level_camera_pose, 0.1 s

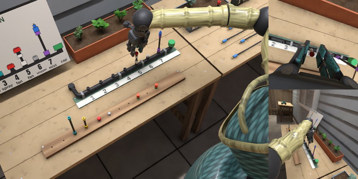R -1 1019 936, -14 97 21, 83 0 55, 32. Camera 1159, 0 82 57, 100 0 0
R500755484486597521583500555032

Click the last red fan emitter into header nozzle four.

R498750481486597521583500555032
